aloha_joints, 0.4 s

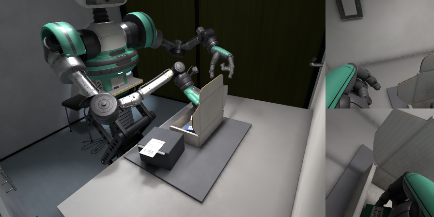R joints 51 7 -71 96 9 -95 75, 460 86 900, 5 -1 -100, 99 -9 5, 13, tips 14 25 124, 15 63 126, 6 45 63, -10 42 56, -21 42 51. L joints 14 60 -6 124 62 -59 50, 483 212 1044, 12 -53 -84, -99 -8 -9, 42, tips 15 -8 124, 15 -85 126, 6 -43 74, -10 -40 66, -21 -39 60. Torso joints 305. Base. Camera 794 -521 1321, -60 65 -47, 77 63 -11
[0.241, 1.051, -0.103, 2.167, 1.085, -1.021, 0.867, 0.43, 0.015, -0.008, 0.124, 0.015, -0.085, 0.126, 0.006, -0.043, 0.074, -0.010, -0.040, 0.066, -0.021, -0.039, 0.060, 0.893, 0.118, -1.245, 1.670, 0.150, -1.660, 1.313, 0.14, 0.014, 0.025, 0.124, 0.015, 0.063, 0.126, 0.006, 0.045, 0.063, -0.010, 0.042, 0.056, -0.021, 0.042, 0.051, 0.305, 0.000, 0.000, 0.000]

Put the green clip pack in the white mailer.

[0.241, 1.052, -0.101, 2.168, 1.086, -1.022, 0.867, 0.43, 0.015, -0.007, 0.124, 0.015, -0.085, 0.125, 0.006, -0.043, 0.074, -0.010, -0.040, 0.066, -0.021, -0.039, 0.059, 0.901, 0.116, -1.231, 1.693, 0.161, -1.685, 1.301, 0.00, 0.016, 0.039, 0.121, 0.017, 0.048, 0.121, 0.006, 0.045, 0.063, -0.011, 0.042, 0.056, -0.021, 0.042, 0.051, 0.305, 0.000, 0.000, 0.000]
